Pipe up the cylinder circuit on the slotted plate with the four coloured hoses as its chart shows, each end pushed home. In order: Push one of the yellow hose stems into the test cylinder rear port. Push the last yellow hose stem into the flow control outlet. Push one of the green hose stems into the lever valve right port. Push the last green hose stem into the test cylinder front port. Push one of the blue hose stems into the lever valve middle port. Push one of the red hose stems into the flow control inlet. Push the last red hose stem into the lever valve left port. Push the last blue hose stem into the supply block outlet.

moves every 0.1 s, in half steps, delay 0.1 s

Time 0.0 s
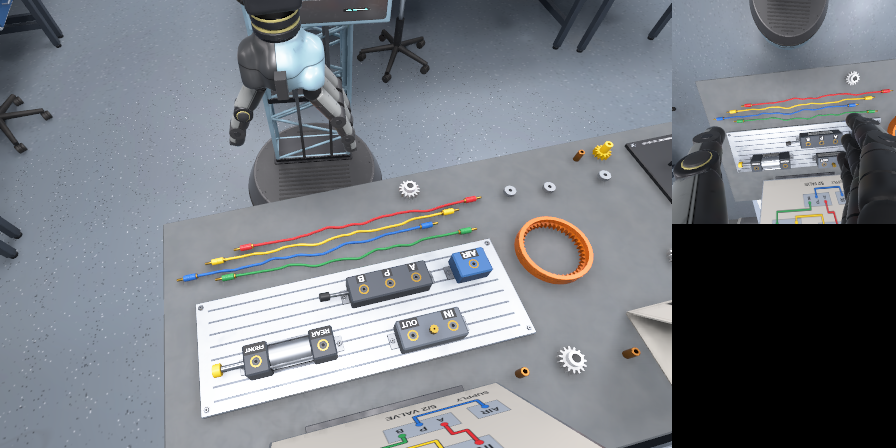C560 R479616360500600500600500507152t500408676i530590678m500590678r470590678e462484455

hold
R500496500
R500488500e500488500
R500476500e500474500
R500464500e500462498
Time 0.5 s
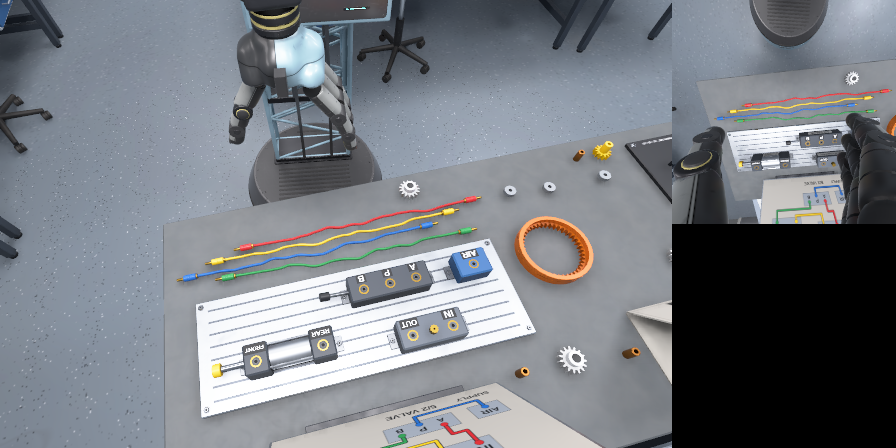C560 R479613360500600500600500507152t500408676i530590678m500590678r470590678e462481456

R500454500e500458502
R500446500e501456506
R500450500e501458504
R500458500e500458500
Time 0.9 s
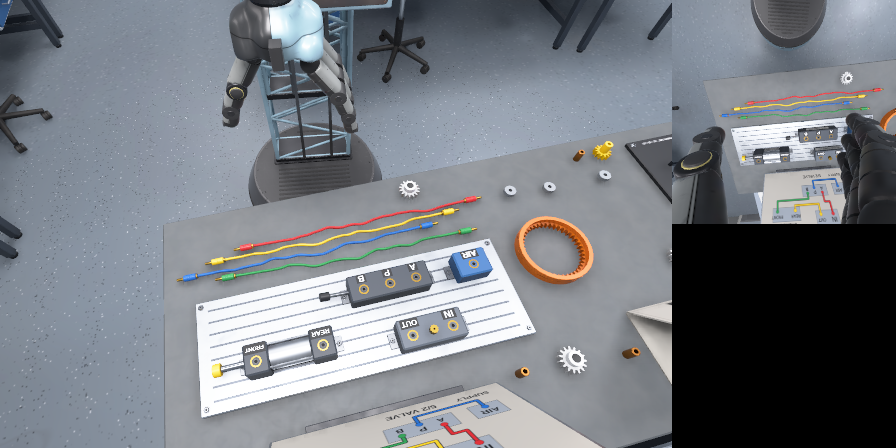C560 R480603360500600500600500507152t500408676i530590678m500590678r470590678e463474456

R500460500e500458498
R500458500e500458500
R498456500e500458500
R498458500e500458500
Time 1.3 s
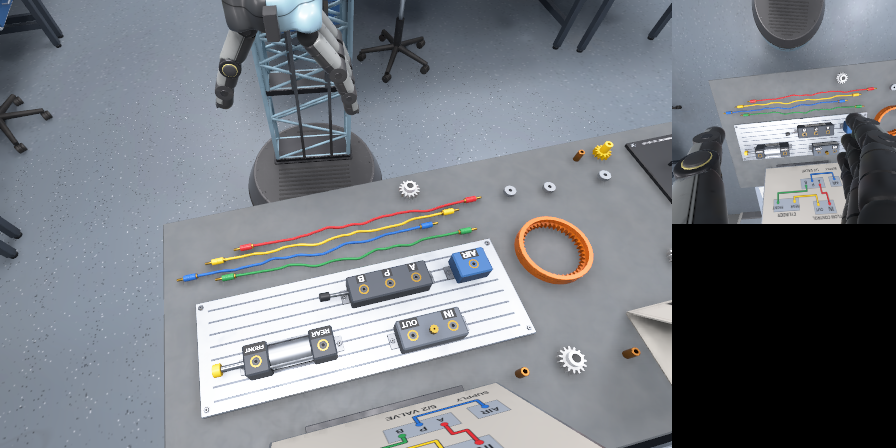C560 R480594360500600500600500507152t500408676i530590678m500590678r470590678e463465456

R500458500e500458500
R500458500e500458500
R500460500e500458498
R500460500e500458498
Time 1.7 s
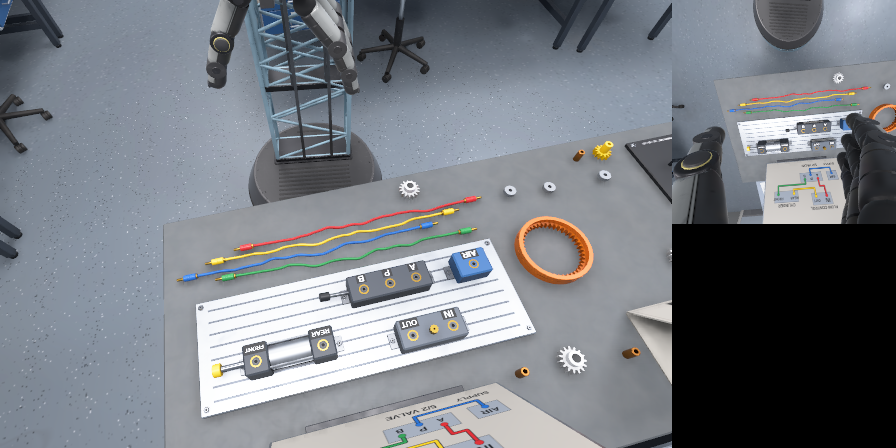C560 R479585360500600500600500507152t500408676i530590678m500590678r470590678e463456456

R500460500e500458500
R500458500e500458500
R500458500e500458500
R500462500e500460498
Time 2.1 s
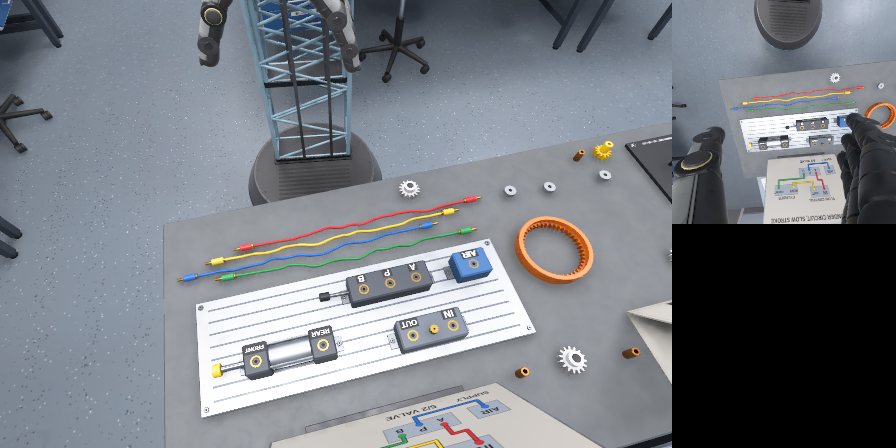C560 R479575360500600500600500507152t500408676i530590678m500590678r470590678e463445456

R500474500e499464494
R500486500e499478494
hold
hold
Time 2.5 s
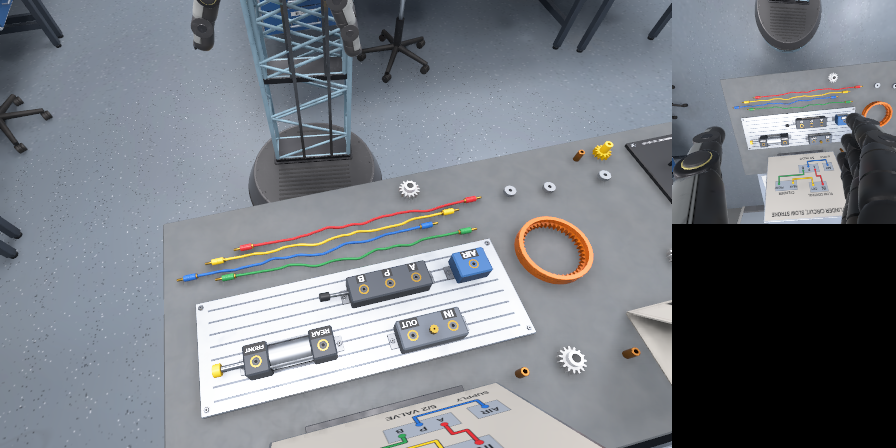C560 R479572360500600500600500507152t500408676i530590678m500590678r470590678e462440455

hold
hold
hold
B503500504
B513500516
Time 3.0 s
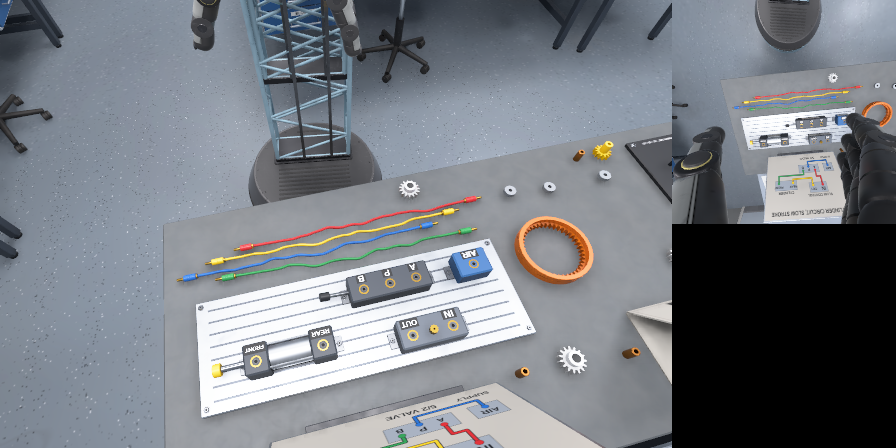C560 R479572360500600500600500507152t500408676i530590678m500590678r470590678e462440455

B527501532
R505502495 B539502547
B547502556
R504500501 B551503560
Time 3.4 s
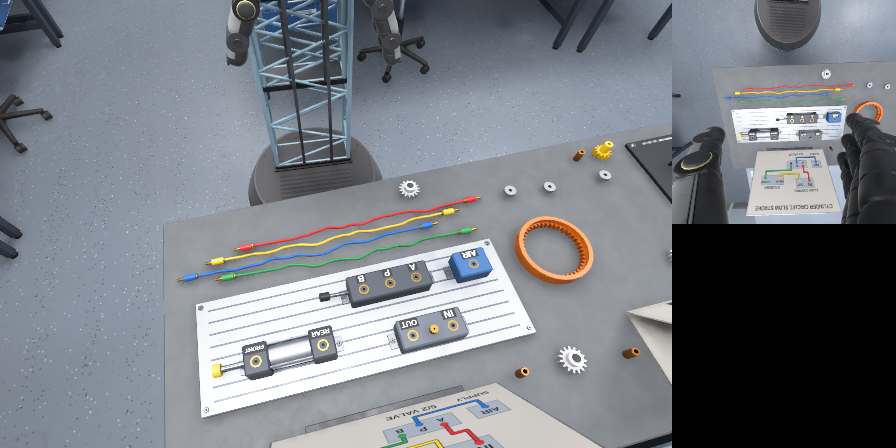C560 R495572351500600500599500516152t500408676i530590678m500590678r470590678e469440445

B550503560
R502500500 B544502553
B535501541
B522501527
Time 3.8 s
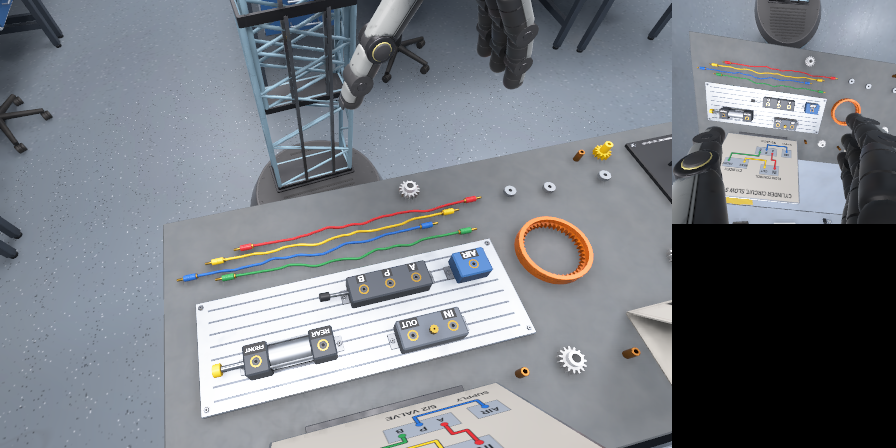C560 R527572337500600500595500533152t500408676i530590678m500590678r470590678e486440426

R494496503
R494498503
hold
hold
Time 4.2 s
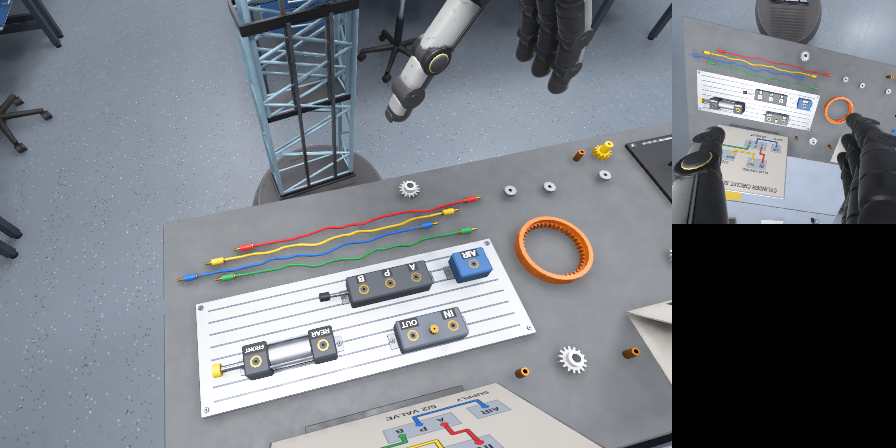C560 R535572335500600500593500537152t500408676i530590678m500590678r470590678e490440421

R502500498
hold
hold
hold
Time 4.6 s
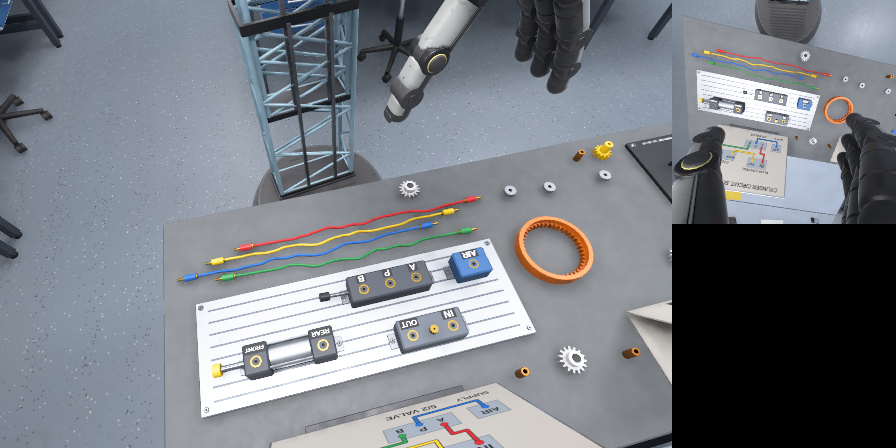C560 R535571335500600500593500537152t500408676i530590678m500590678r470590678e490440421

hold
Ri500501500r500501500
Ri500508497r500508497
Ri500517491r500517491
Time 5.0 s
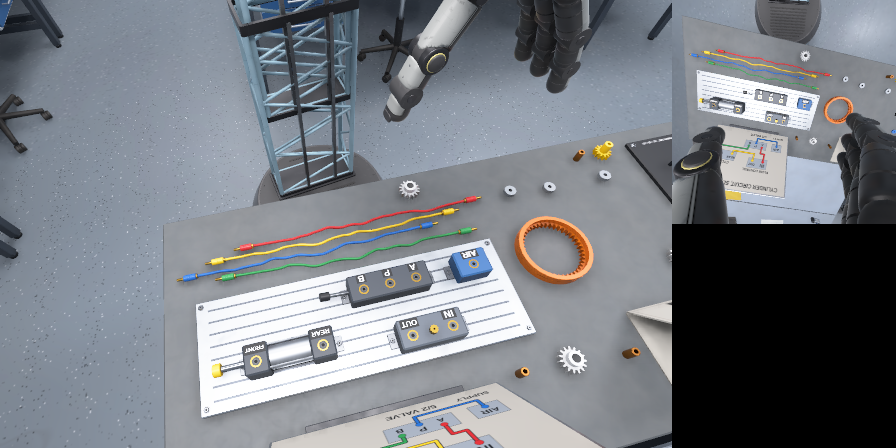C560 R535572335500600500593500537152t500408676i530591678m500590678r470591678e490440421

Ri500528483r500528483
Ri500523485r500523485
Ri500517487r500517487
Ri500509493r500509493
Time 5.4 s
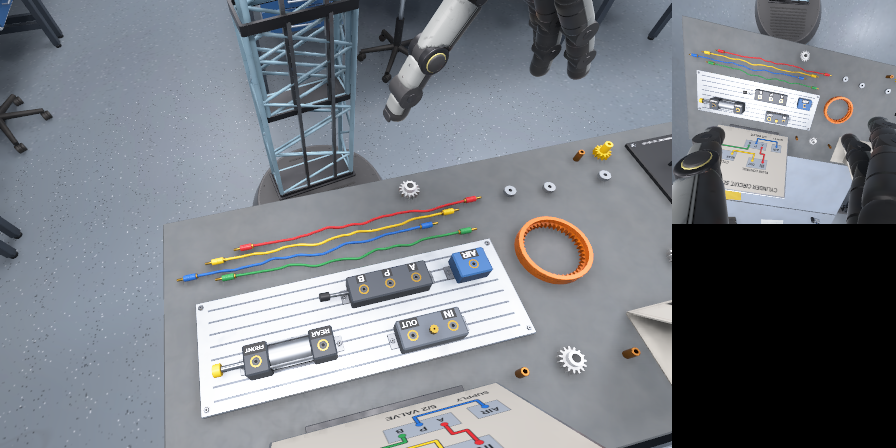C560 R535572335500600500593500537152t500407676i530618663m500590678r470618663e490440421

hold
hold
R473510497500508500500t500503500m500498500
R444522495500516498500t500506500m500494500
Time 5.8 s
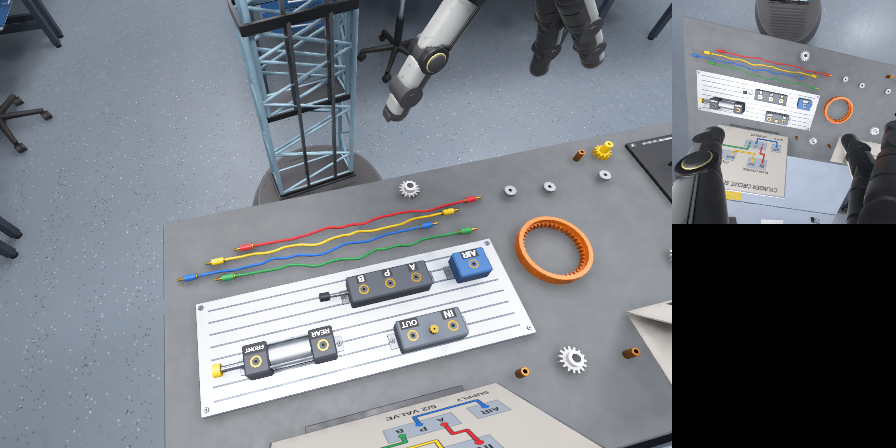C560 R535572335500600500593500537152t500407676i530625657m500590678r470625657e490440421

R421532491502524498500t500509500m500491500
R410540489502532498500t500510500m500490500
R410546487499538496500t500510499m500490499
R414552488499538496500t500509499m500490499
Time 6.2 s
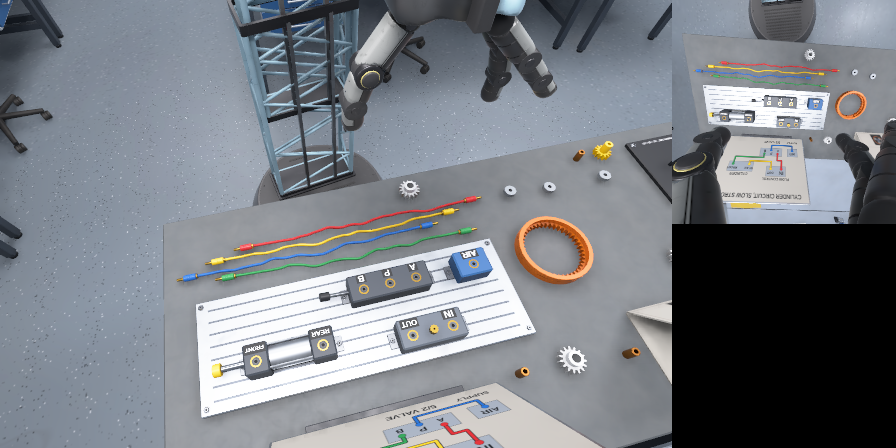C560 R520578333501600501598499520141t500417676i530625657m500581679r470625657e486440420

R417556490500538498500t500507500m500490500
R419562491500538498500t500506500m500490500
R426566496500538498500t500506500m500489500
R429570502500536498500t500507500m500489500
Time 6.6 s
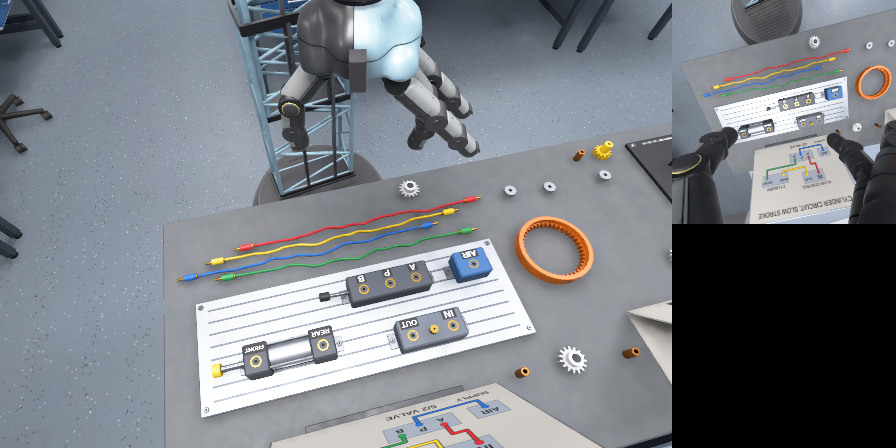C560 R502590331504600500600496491119t500426676i530625657m500568678r470625657e482443414

R431572509498536498500t500508499m500489500
R432572515498538498500t500508499m500488500
R433572521497538496500t500508500m500488500
R433570523497536496500t500509500m500488494
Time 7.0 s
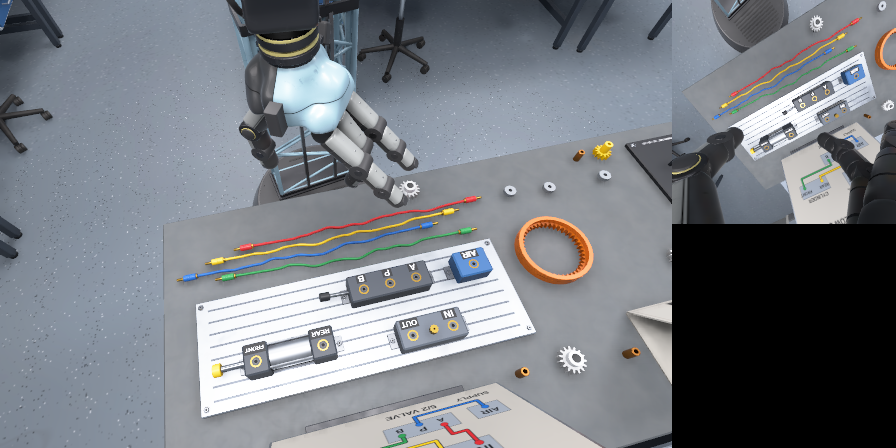C560 R487606333506600499593494464097t500434676i530625657m500554678r470625657e477447407

R433572521498536498500t500509500m500488489
R435572521498538498500t500510500m500489485
R434574519498538498500t500509500m500490488
R434574517498538498500t500509497m500491492
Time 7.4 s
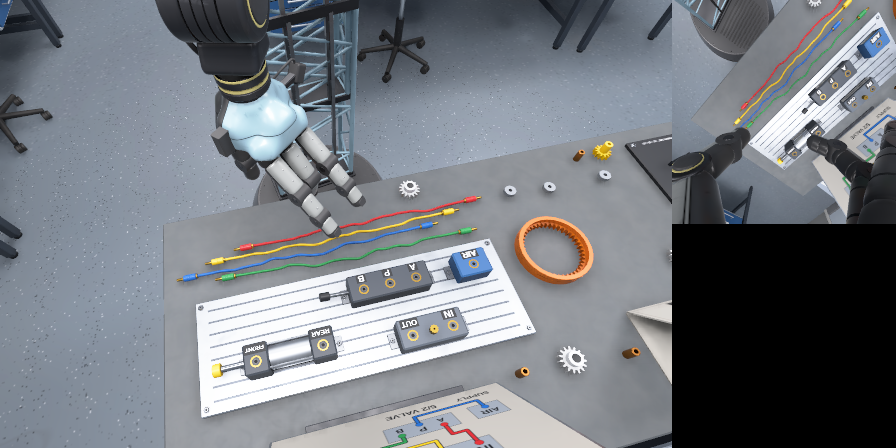C560 R472624338507600495577491437068t500445676i530625657m500536665r470625657e468455396

R433574513496536499500t500510492m500490497
R435574513496536499500t500511487m500494499
R437576510498538498500t500511485m500495500
R436576506498538498500t500511489m500496500
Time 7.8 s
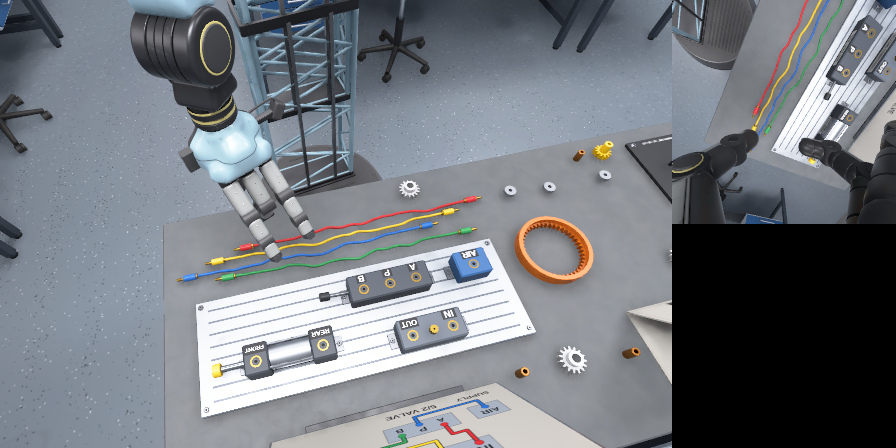C560 R459638340507599492559489420047t500457669i530625657m500527660r470625657e460462389

R436576504496538501500t500509494
R434576505496536501500t500507498
R435576502496536501500t500506500
R435574500496536499500t500505501m500499500
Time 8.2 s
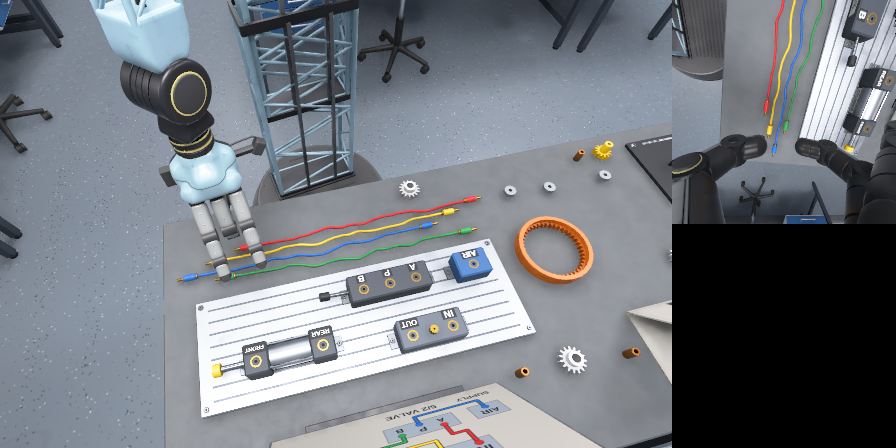C560 R445654341505599489534488407032t500468657i530625657m500523660r470625657e447474381

R443566499496528501500t500503500m500498499
R455554501496520501500t500506498i500497502m500490496r500497502
R478530500t500502500i500499500m500500501r500499500
R494508499t500503499i500499500m500497499r500499500
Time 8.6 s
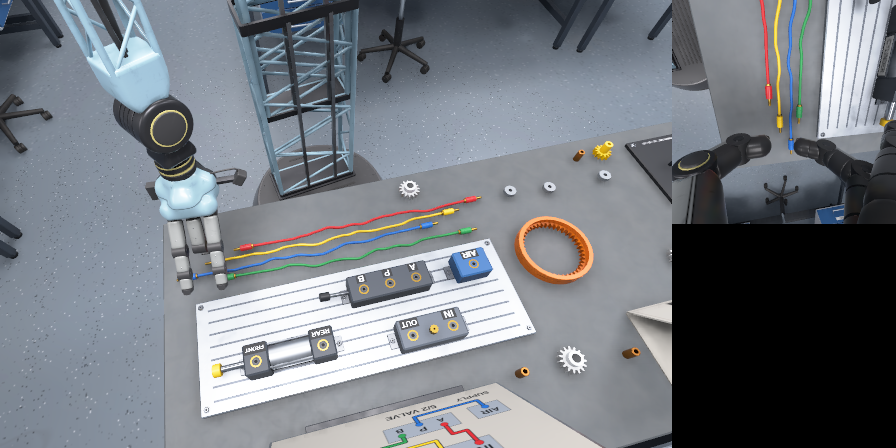C560 R433669341502599486513486402024t500473657i530624658m500520659r470624658e434487377

R500498500t500501501i500502498m500505502r500502498
Ri500502499r500502499
hold
R500500500500502500500
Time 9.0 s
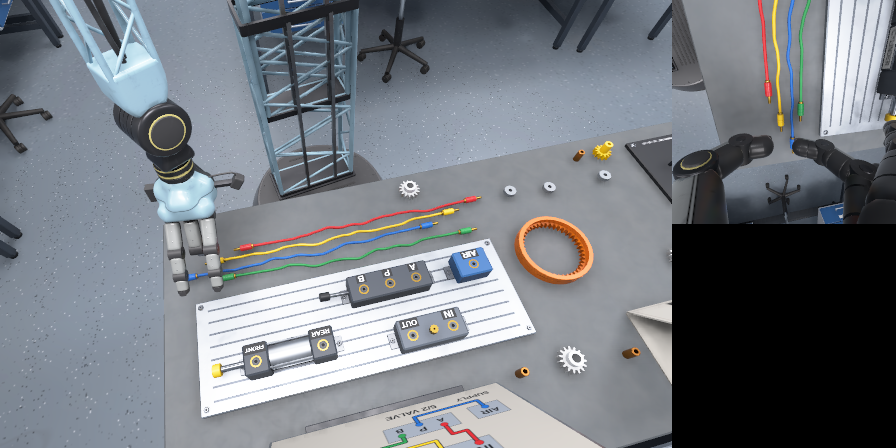C560 R432670341502599485513485402023t500476658i530625656m500521660r470625656e432488377

hold
R500500500500500500500
R500498498
R504492481500498500500
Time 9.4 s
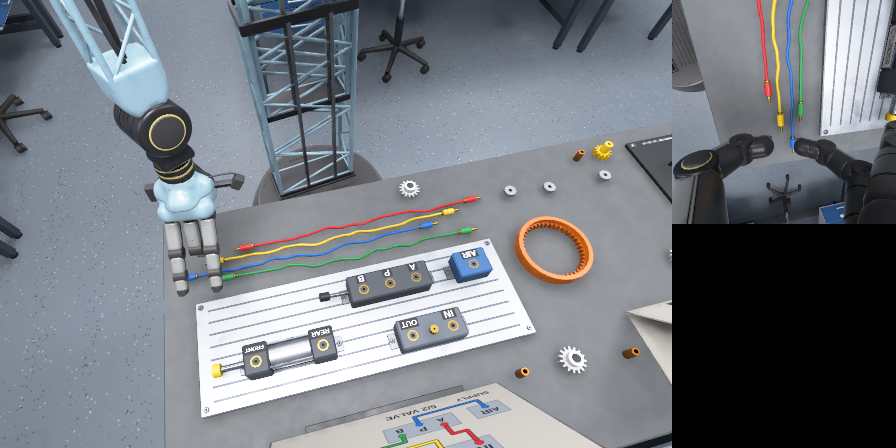C560 R432670341502599485512485402023t500476658i530625657m500522660r470625657e432488377

R507492464
R500516459500494500500
R490548467500490500500
R491570496500490500500
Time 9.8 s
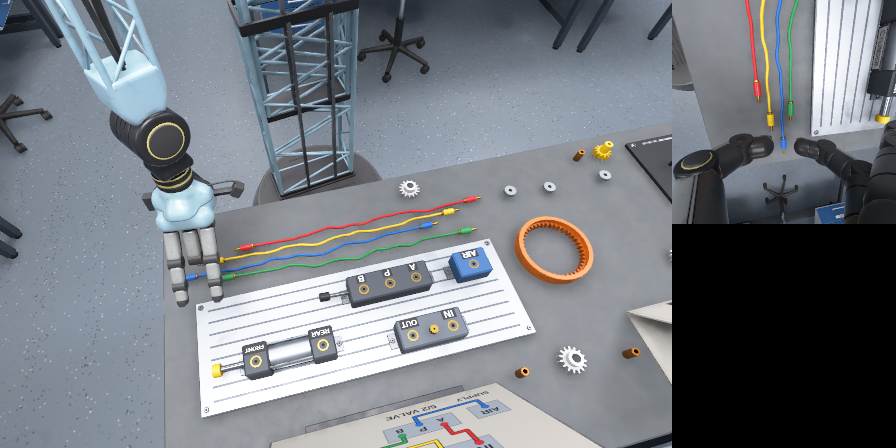C560 R432672334502599485515485402023t500476658i530625657m500522660r470625657e434493372

R502574522500490500500
R511562535
R512544530498496500500
R505524517
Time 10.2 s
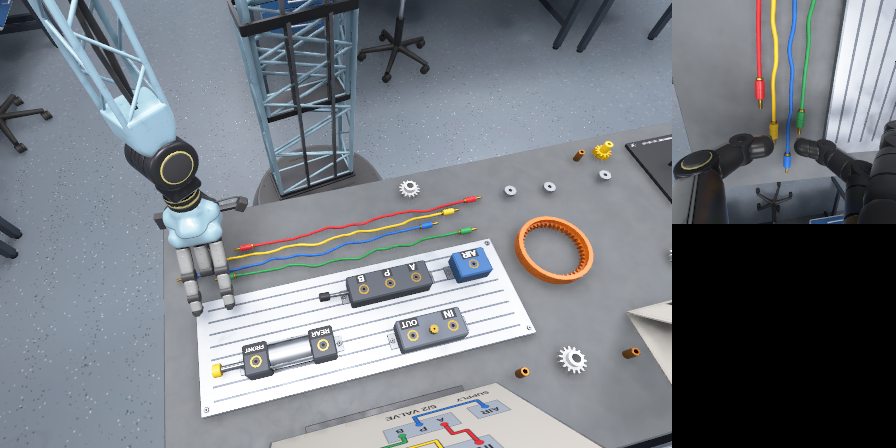C560 R433686338503599486521485403023t500476658i530625657m500522660r470625657e428505369

hold
hold
hold
hold
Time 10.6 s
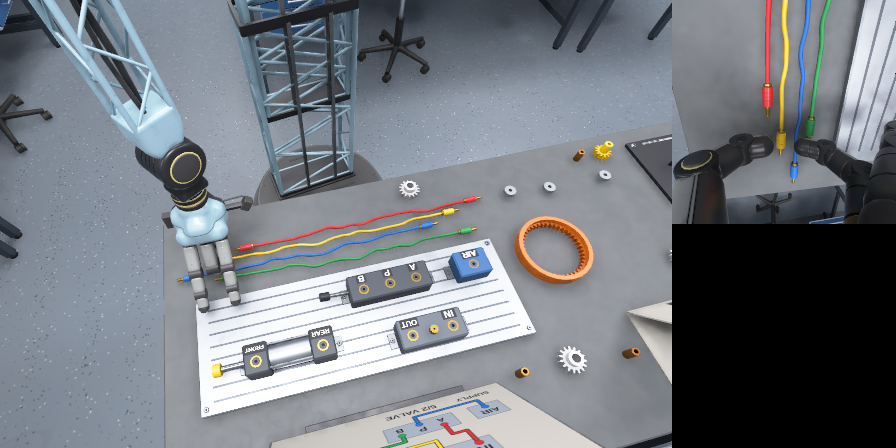C560 R433688340503599485522485404023t500476658i530625657m500522660r470625657e427506369

R500502500
R502506500
R502510502
R500512502500498500500
R500512502
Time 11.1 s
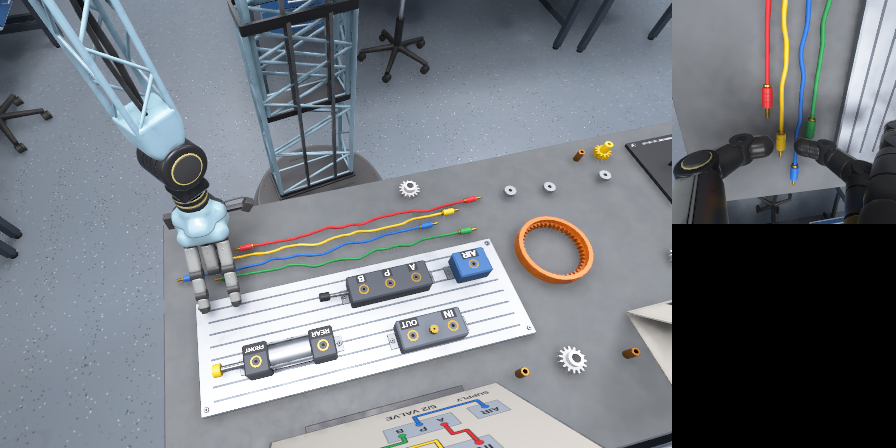C560 R433689340503599485522485404023t500476658i530625657m500522660r470625657e427507369

R500510500
R502510500
R500510500
R500512500
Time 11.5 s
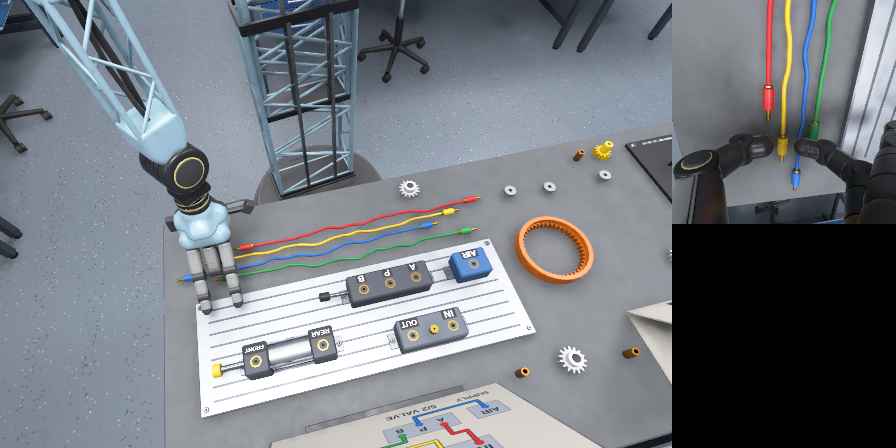C560 R433692340503599485522485404023t500476658i530625657m500522660r470625657e426510368

R498512500
R498510500
R496508499
R493508497
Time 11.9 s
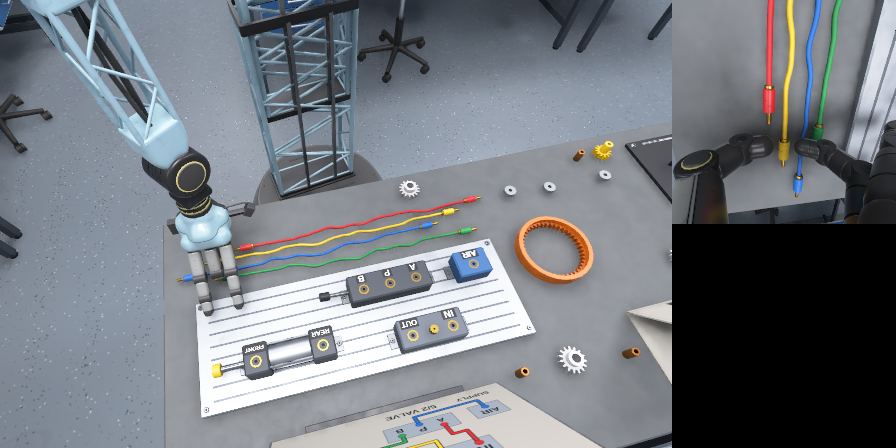C560 R433694340503599485522485404023t500476658i530625657m500522660r470625657e425511368

R494510499
R502498502t500499501
Rt500498502
hold
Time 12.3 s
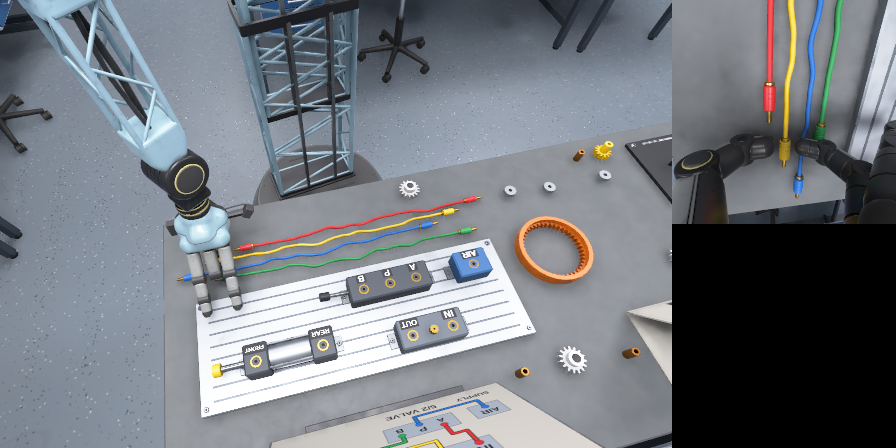C560 R433694340503599486522485404023t500476657i530625657m500522660r470625657e425512367

R500500500
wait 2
Rt500503500m500497500
Rt500505500m500495500
hold
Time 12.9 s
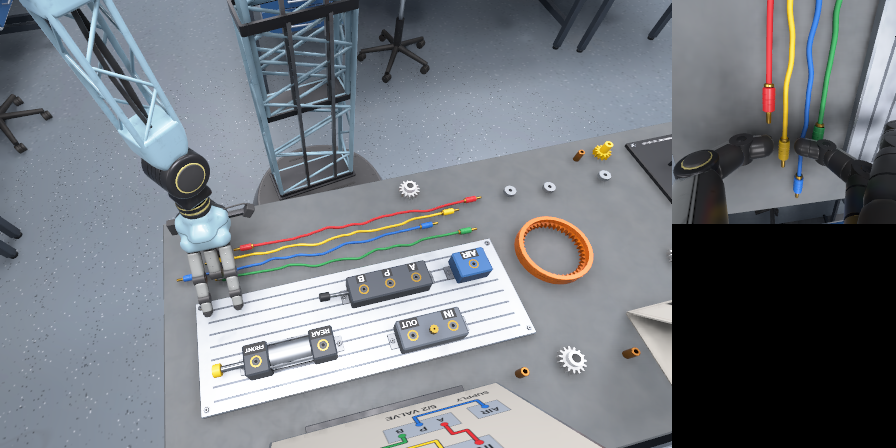C560 R433694340503599485522485404023t500476658i530625657m500522660r470625657e425512368

Rt500504500m500495500
Rt500503500m500495500
Rt500503500m500495500
Rt500504500m500495500
